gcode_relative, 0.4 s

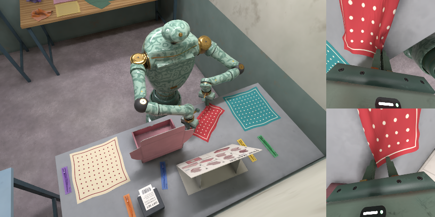R 530 -37 828, 21 15 -97, 80 54 26, 30. L 380 180 827, 22 14 -97, -81 -53 -26, 4. Base. Camera 1018 -470 2039, -50 22 -84, 39 92 1

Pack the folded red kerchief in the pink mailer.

T1 G91 G1 X-4.3 Y-3.3 Z16.3 A-1.3 B1.6 C-0.1 S43.0
T2 G91 G1 X-4.3 Y-2.8 Z17.0 A-0.9 B1.9 C-0.1 S43.1
